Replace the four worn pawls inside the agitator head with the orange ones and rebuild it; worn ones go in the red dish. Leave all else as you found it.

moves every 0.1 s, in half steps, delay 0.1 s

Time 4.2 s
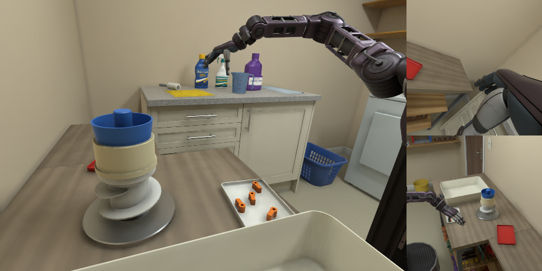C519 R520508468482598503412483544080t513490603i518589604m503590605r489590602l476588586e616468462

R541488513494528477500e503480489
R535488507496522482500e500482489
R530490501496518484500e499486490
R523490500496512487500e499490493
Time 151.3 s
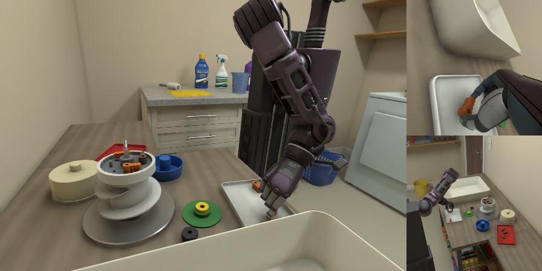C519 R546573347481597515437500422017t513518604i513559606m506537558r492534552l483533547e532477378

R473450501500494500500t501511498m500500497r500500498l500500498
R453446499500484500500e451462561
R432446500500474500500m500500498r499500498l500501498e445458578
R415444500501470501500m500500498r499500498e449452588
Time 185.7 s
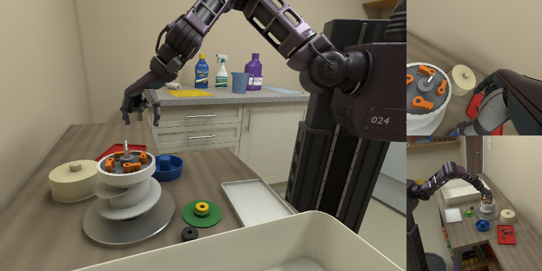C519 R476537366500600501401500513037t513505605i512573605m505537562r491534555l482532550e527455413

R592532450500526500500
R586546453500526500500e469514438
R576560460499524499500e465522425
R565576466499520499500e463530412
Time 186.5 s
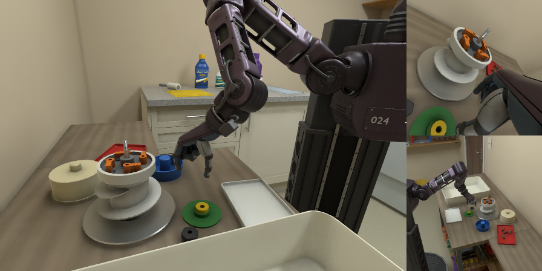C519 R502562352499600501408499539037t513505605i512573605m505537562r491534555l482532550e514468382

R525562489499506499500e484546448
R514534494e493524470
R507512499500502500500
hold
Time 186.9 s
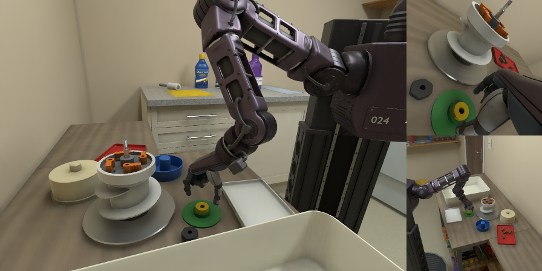C519 R506573350500600501409499542037t513505605i512573605m505537562r491534555l482532550e512474374

hold
hold
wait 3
R501498501
hold
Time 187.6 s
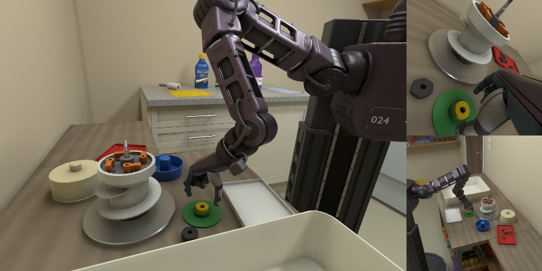C519 R506572350500600501410499543037t513505605i512573605m505537562r491534555l482532550e512474374

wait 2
Rt500499500i501501500m500500501
Rt500496500i502505500m499500510
Rt500491500i504511500m499510528
Rt500487499i505511500m499535540
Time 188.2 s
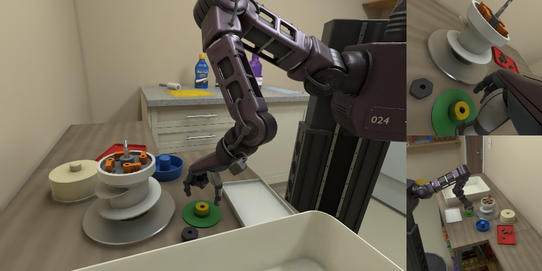C519 R506572350500600501410499543043t513501605i514578605m504537573r491534555l482532550e512474375

Rt500488498i506510499m501547532
Rt500492499i504506499m501543517
Rm501526503
hold
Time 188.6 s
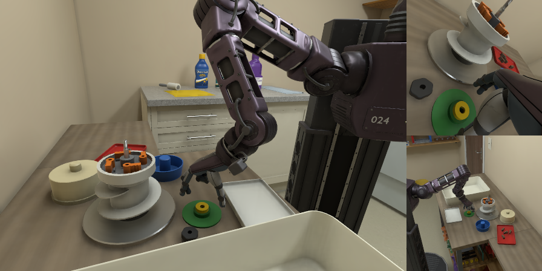C519 R506572350500600501410499543080t513489603i520589604m505588606r491534555l482532550e512474375

hold
hold
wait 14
R503518500t500512501i500492501m500493500
R501534499t500516501i500486501m500488500
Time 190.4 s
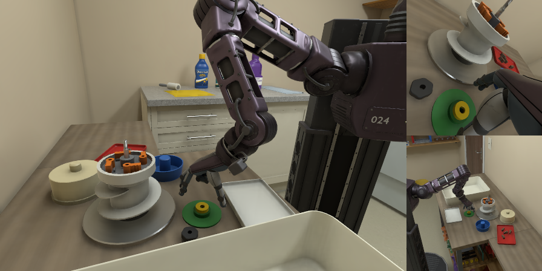C519 R506573350500600501410499543080t513491604i520587605m505589605r491534555l482532550e512475374

R501538499t500514501i500486501m500488500
R501530499t500505500i500496500m500490500
R503516500t500502500i500497500m500495500
Rt500504500i500499500m500499500
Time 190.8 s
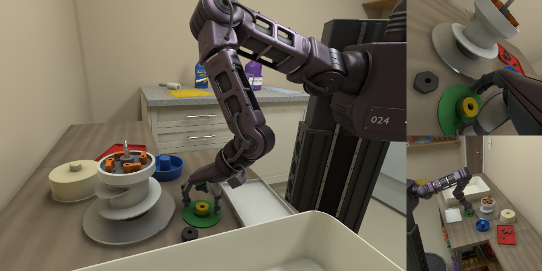C519 R506580350500600501410499543059t513504604i520576606m505575605r491534555l482532550e510481372

Rt500509500i500497500m500499500r500500498l500501499
Rt499500500i500499500m500499500r501500500l501500500
Rt500498500r500500501
Rt500504500i500496500m500495500r500500501l500500501
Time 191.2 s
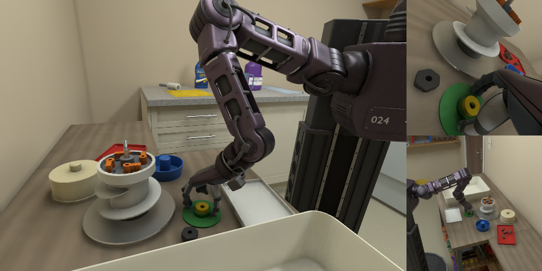C519 R506580350500600501410499543054t512507605i520573606m505574605r492534555l482533550e510481372

Rt500504500m500495500
Rm500495500
Rt500504500i500496500m500495500
Rt500504500i500496500m500495500
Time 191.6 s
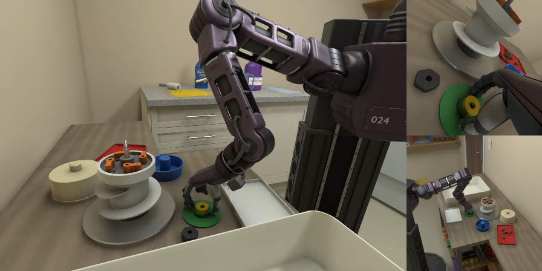C519 R506580350500600501410499543045t513511605i520569606m505569605r492534556l482533550e510481372

Ri500496500m500495500
Rt500504500i500495500m500495500
Rt500504500i500495500m500495500
Rt500504500i500494500m500495500
Rt500501500i500499500m500499500
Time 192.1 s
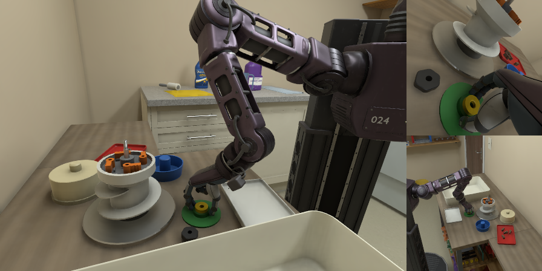C519 R506580350500600501410499543035t513515605i520563606m505562606r492534556l482533550e510481372

Rt500507499i500497499m500497499r500500499l501500499
Rt501513497i499495498m500495498r500500497l501500498
Rt501516496i499493498m500493497
Rt501515497m500493498l501500498
R503486500t501515497i499492499m500492498r500500498l500500498
R500464500r500500498
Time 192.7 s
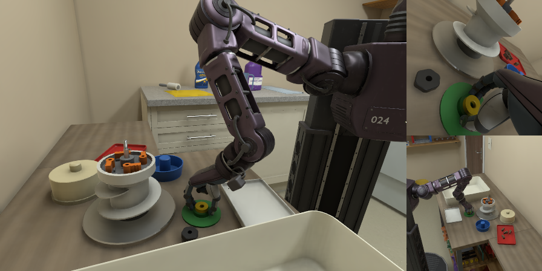C519 R506579350500600501410499543033t513517604i520562605m505562605r492534553l483533548e510480372

R500444500r500500498l500500498e516452521
R497436500e521442521
R492426500500500500500r500500498l500501498e527436530
R483414500e531428540
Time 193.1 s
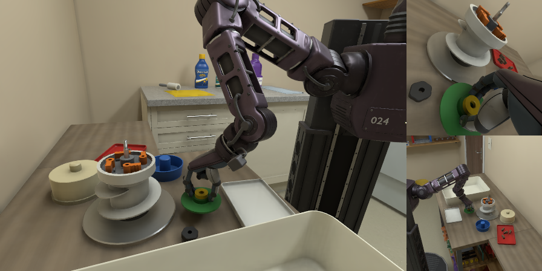C519 R505567350500600500410500543033t513516604i520562605m505562605r492534551l482533546e514469377

R475404500e538426547
R467400499r500501498l500501498e542432548
R456404499e538446547
R443412497
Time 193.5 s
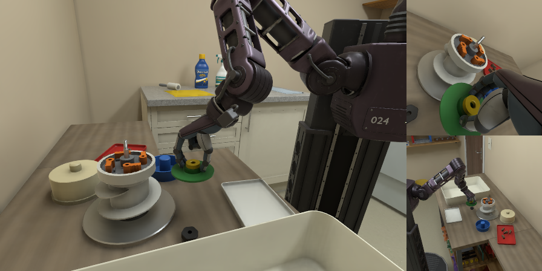C519 R498547350500600500410500543033t513516604i520562605m505562605r492534548l482535543e522455387

R432422497
R422430499r500501499
R414444499
R408464499
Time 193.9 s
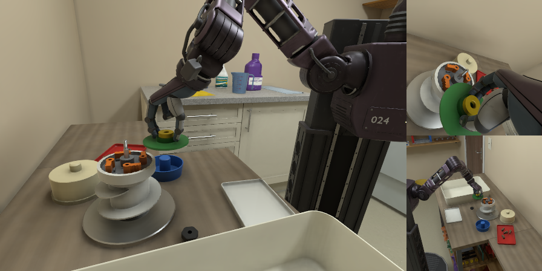C519 R482533350500600500410500543033t513516604i520562605m505562605r492535547l482535543e524452394

R411484499
R424498497
R451506499
R479504499
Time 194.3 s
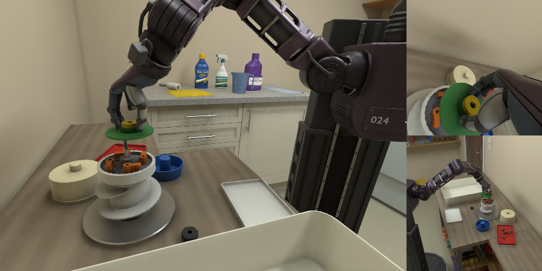C519 R466531349500600501410500543033t513516604i520562605m505562605r492535547l482535543e520458393

hold
hold
hold
hold
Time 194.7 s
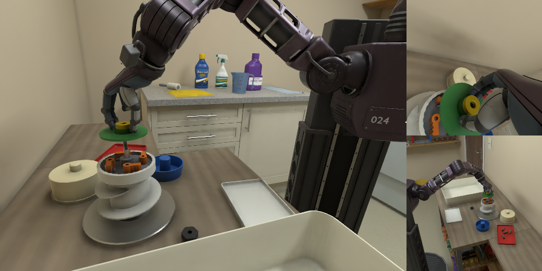C519 R466531349500600501410500543033t513516604i520562605m505562605r492535547l482535543e519458393

hold
R503516500
R501532501e492512492
R501542501e489516489
R503540500e489518492
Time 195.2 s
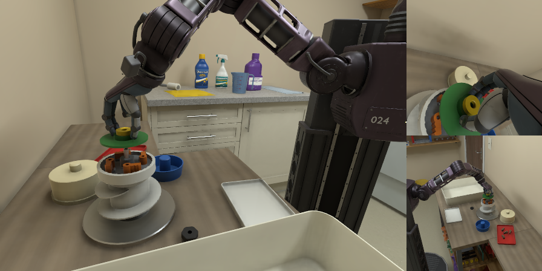C519 R466538350500600501410500543033t513516604i520562605m505562605r492535547l482535543e518460391

R503534500e487518493
R503530500e489516494
R503524500e492514494
R503520500e493512496
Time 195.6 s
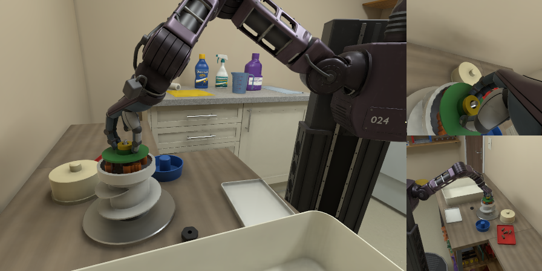C519 R466544350500600501410500543033t513516604i520562605m505562605r492535547l482535543e516463390

R501510499e496508499
Re497504500
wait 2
Rt500508499i500496500m500496499
Rt500501500i500501500m500499500
Rt500498500i500502500m500502500
Rt500496500i500504500m500504500
Rt500493500i500507500m500508500r500500501l500500501
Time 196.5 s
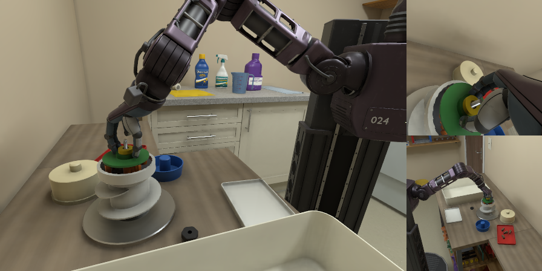C519 R466545350500600500410500543036t513515604i520564605m505563605r492535547l482535543e516464389

Rt500493500i500507500r500498503l501498502
Rt500493500i500507500r500499505l500498504
Rl500499503
R501486501i500501500r500500502l500500502
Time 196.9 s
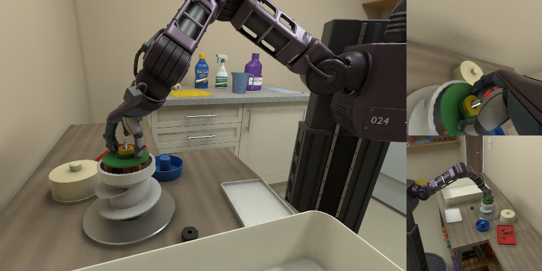C519 R466545349500600501410500543050t512508604i520571605m505569605r492534551l482533546e516464389

R501462501i500498500r500500502l500500501
R504434499t500503500i500499500m500499500r500500504l500500503
R511418494t501510500i500497500m500495500r500500502l500500502
R517428491500492500500t500504500i500499500m500498500r500500502l500500502
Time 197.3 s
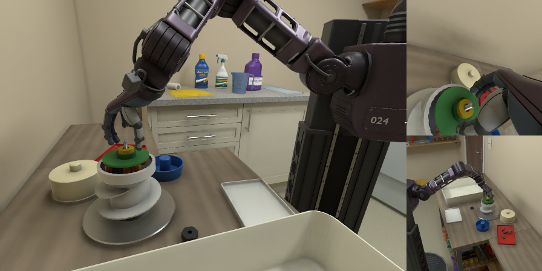C519 R466536349500600501410500543050t512507604i520571605m505570605r492534554l482533548e519459392

R524458487500478500500t499500500m500501500
R531488483500468500500t500497500e513484518
R540508480500462500500l501500501e509490517
R545518477500460500500t500499500e506496517
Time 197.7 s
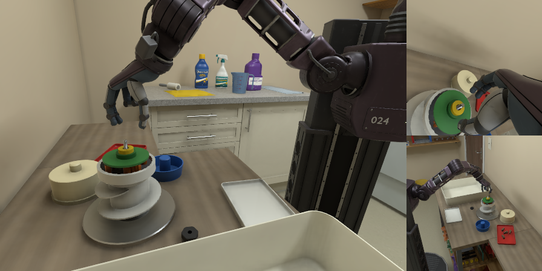C519 R472529346499600500403499524047t513510604i520570605m505570605r492534555l482533550e522455396

R549526476500460500500
R548534474500460500500
R549542473500460497500
R548550474500460497500
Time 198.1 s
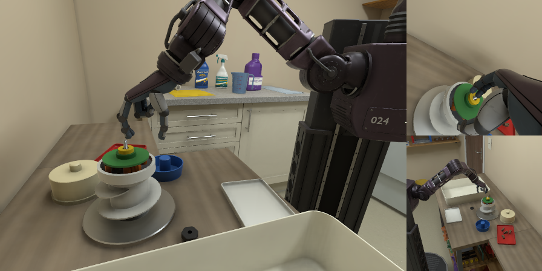C519 R481535342499600501400499499047t513509604i520570605m505570605r492534555l483533550e522456398

R548558474500460500500
R548568474500460500500
R548580474499460499500
R548586474499460499500
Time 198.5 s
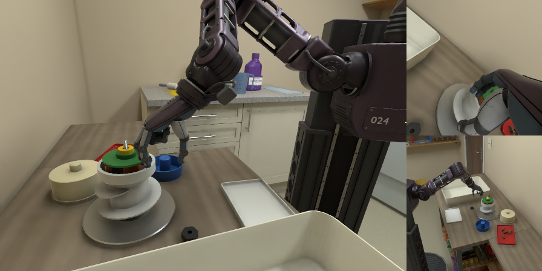C519 R490547337500600501404500471047t513509604i520570605m505570605r492534555l483533550e516464397

R547586476500460500500
R541578479500464500500e467568490
R530564484500474500500e475556494
R520552491500484500500e480550497
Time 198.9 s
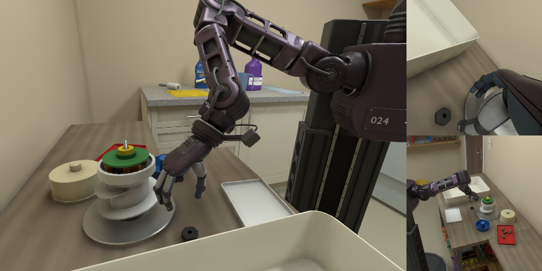C519 R499564332500600501415500447048t513509604i520570605m505570605r492534555l483533550e509478396

R510544496
R504532499
R503516500
hold
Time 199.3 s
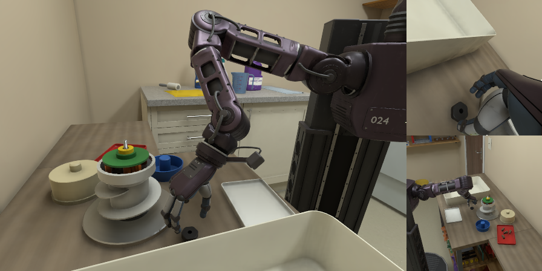C519 R500573331500600501418500443048t513509604i520570605m505570605r492534555l483533550e507486396

hold
hold
R500516500500498500500t500501500
R499534501500496500500t500505500i500498500m500497500
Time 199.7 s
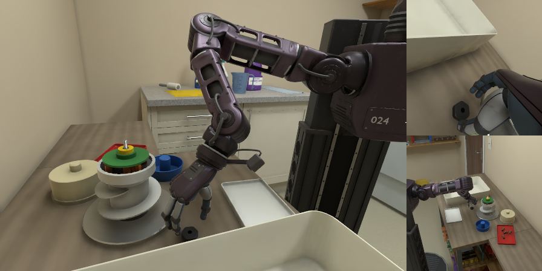C519 R500573331500600501418500443048t513509604i520570605m505570605r492534555l483533550e506487396

R500538503t500503500i500497500
R501530501t500506500
R503516500t500499500i500499500m500499500
Rt500499500i500499500
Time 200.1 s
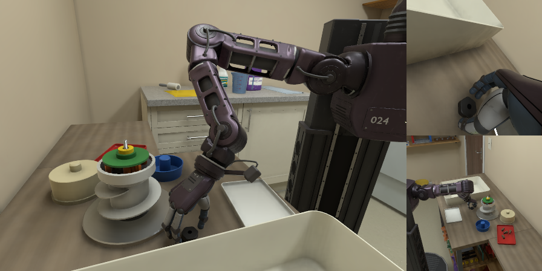C519 R500580332500600501419501442041t513514605i520567605m505567605r492534555l483533550e505493396

R501500499499500501500
hold
hold
hold
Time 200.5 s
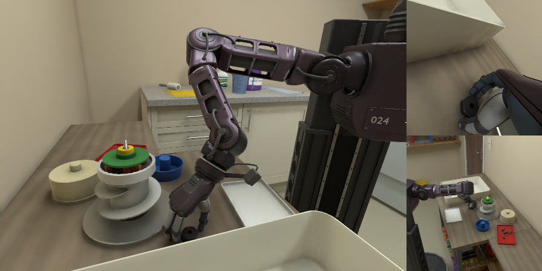C519 R500580332500600500419500442042t513512605i520566605m505567605r492534555l483533550e505494396

Rt500505500i500495500m500495500
hold
Ri500495500m500495500
Rt500504500i500494500m500495500
Rt500504500i500494500m500495500
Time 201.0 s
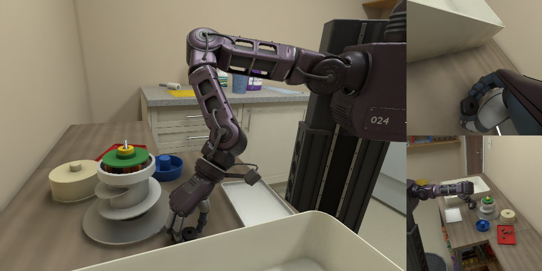C519 R500580332500600500419500442030t513517605i520560606m505560605r492534555l483533550e505494396

Rt500504500i500494500m500495500
Rt500499500i500499500m500497500
Rt501509498i499496499m500497499l500500499
Rt502518495i499492497m500494497r500500498l500500498
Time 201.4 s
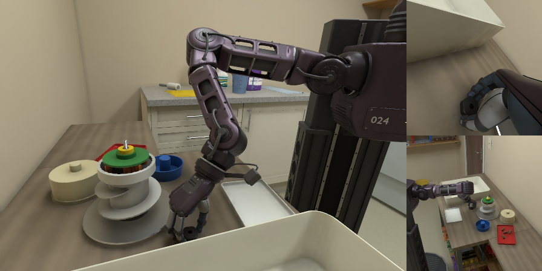C519 R500580332500600500419500442028t513517605i520558606m505558606r492534555l483533550e505494396

Rt502525493i499489497m500491496
R503486500t502523493i499489497m500490496r500500497l500500498
R503462500i498488496m500489496l500500498
R499436501r499500498
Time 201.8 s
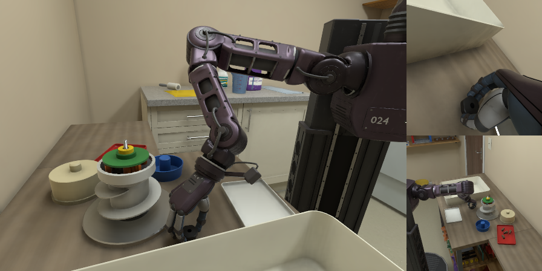C519 R500577332500600500419500442025t513519604i520557605m506558605r492534552l482533547e506490396

R493416504500502500500r499500498l501500498
R480404511500506500500e541388501
R463404520500510500500i499489497r500500498l500501498e551388506
R452406526500512500500
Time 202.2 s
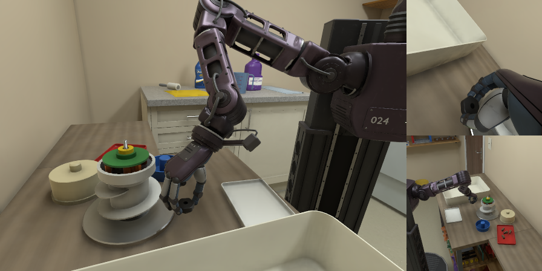C519 R496559334500600500417500445025t513519604i520557605m506558605r491534551l483533546e513469397

R446406528500514500500r500501498l500500498
R442410530501516499500e555426507
R436412530500518500500r500501498l500501499e541452521
R429420534500520500500e518486541
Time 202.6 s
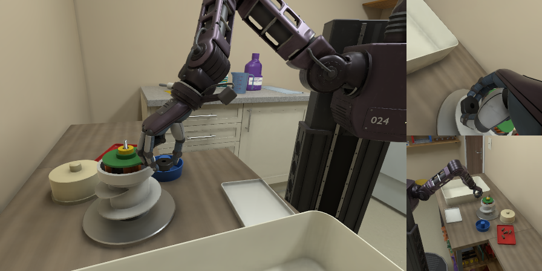C519 R484540340500600500411500454025t513519604i521557605m506558605r492535548l482534544e524454400

R427436540500520500500e503508545
R428458541501520499500
R436482535501518501500
R455496523501512501500m499489496r500501499l500501499
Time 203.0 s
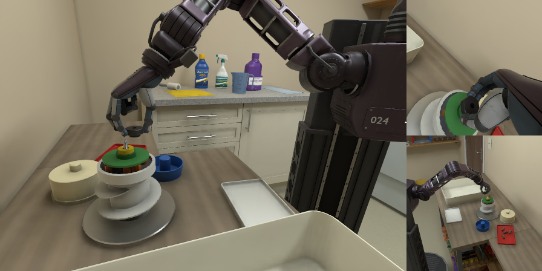C519 R469531348500600500406500467025t513519604i521557605m506558605r492535548l482535543e524455406

R479502510501506501500
hold
hold
hold
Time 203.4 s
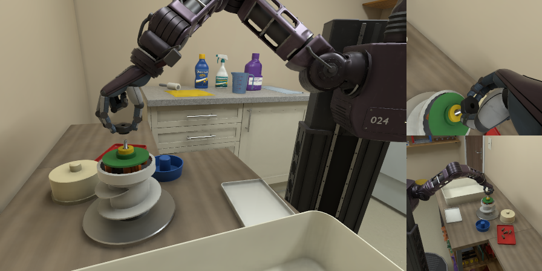C519 R466531349500600500405500469025t513519604i521557605m505558605r492536547l481536543e523456406

hold
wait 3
R504508499
R504518499
R504524499
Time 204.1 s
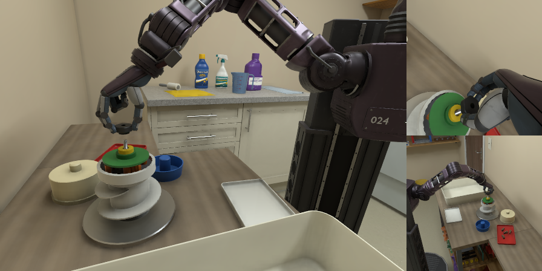C519 R466533349500600500405500469025t513519604i521557605m505558605r492536547l481536543e523457405

R504524499
R503520500
R503520500
hold
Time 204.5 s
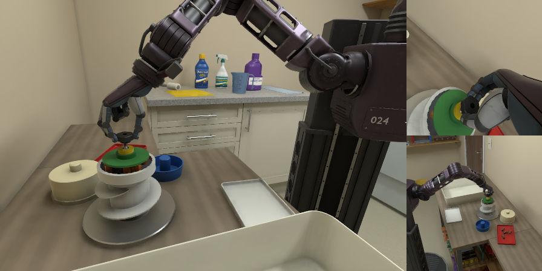C519 R466537349500600500405500469025t513520604i521557605m505558605r492536547l481536543e521458405

R503504497
hold
hold
hold
R504498499500508500500
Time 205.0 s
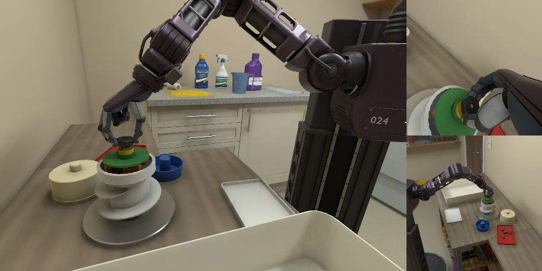C519 R466539349500600500405500469025t512520604i520557605m505558605r492536547l481536543e521459404

R503498500500546500500
R501498499500588500500e494492432
R501498499500614500500
R501498499501616501500
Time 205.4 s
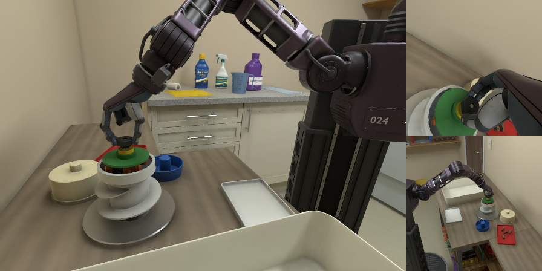C519 R466539349500600500405500530025t512520604i521557605m505559605r492536547l481536543e520458394

R503498500500618500500t504522494i498488497e489522404
R503498500500618500500e498522394
R504498501501620501500e507526380
R504498499501608501500e507536391
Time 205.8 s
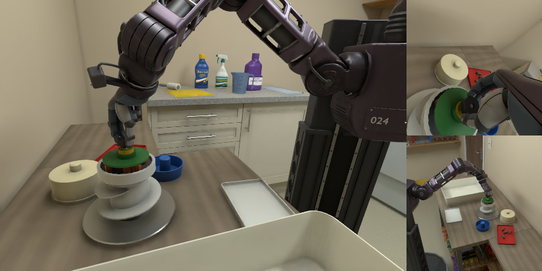C519 R466539349500600500449500586025t513519605i520557605m505558605r492536547l481536543e520462372

R503498497500570500500
hold
hold
R504498499
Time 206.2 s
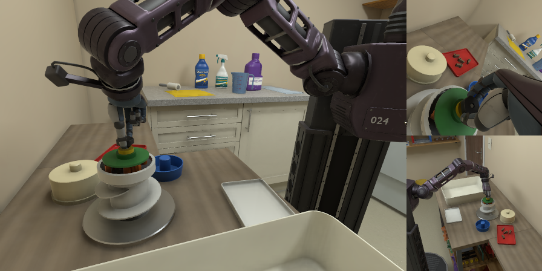C519 R466539349500600501478499598025t513520605i521558606m505559605r492536547l481536543e520466364

hold
Rt502511497i499493498m500494498
R504498499500496500500t499500500i500499500m500499500
R503498500500486500500t500498500i500502500m500502500
R503498500500472500500t500496500i500504500m500504500e507482510
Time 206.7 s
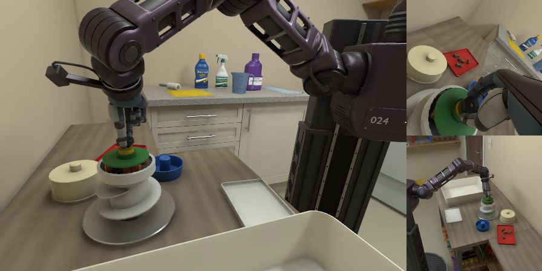C519 R466538349500600501476499597028t513519605i521559606m505560606r492536547l481536543e520465365

R503498500500448500500t500493500i499507500m500507500r500500501l500500501
R501498501500420500500i499507500m500507500r500497503l501498503
R503498503499402499500t500497500i499504500m500502500r500498505l501498505e496470592
R503498503499396499500i500500499r500499503l500499503e490482609
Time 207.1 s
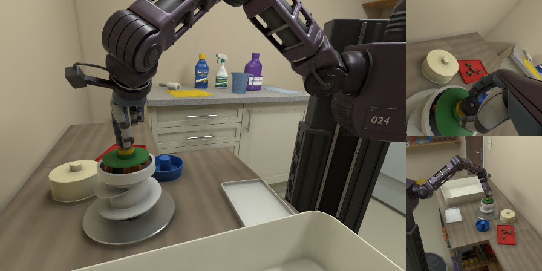C519 R466538349500600501438499579041t513513605i520566606m505567606r492534549l482534544e522458374

R503500500499394499500r500500502l501498503
R501500499500396500500r500501503l500499502
R503498497499396501500l501499502e503496585
R503500500499396501500r500501503
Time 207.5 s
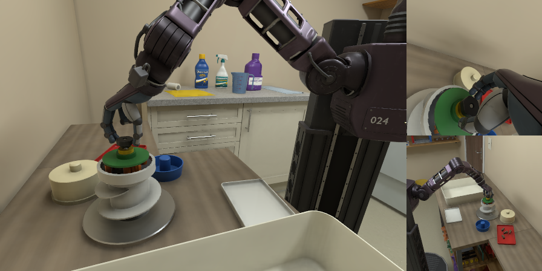C519 R466538349500600500401500516039t513513605i520565605m505566606r492534553l482533548e522456394

R503500500500402500500r500500502l500500501
R503500500500414500500l500500501
R500498500500424500500l500500501
R500498500500426500500
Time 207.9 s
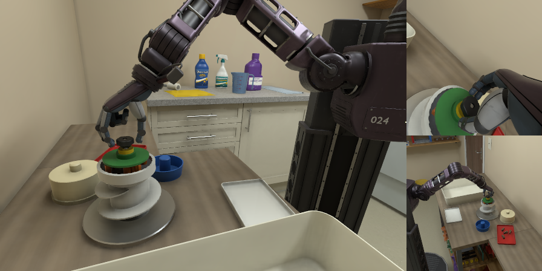C519 R466538349500600500412500452039t513513605i520565605m505566606r492534555l482533549e521460408

R500498500501422501500
R501500501501418501500
R504500499501408501500
R504498496500398500500
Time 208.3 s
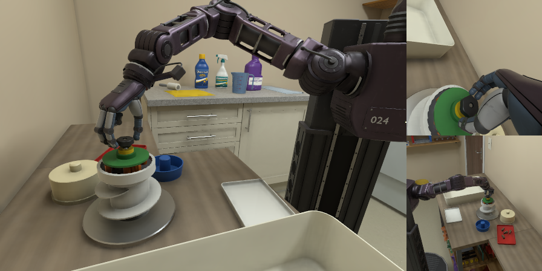C519 R466539350500600500450500413039t513513605i520565605m505566606r492534555l482533550e515481422

R503498494500394500500
R503498494500400500500
R503498497499436501500
R503498500500472500500
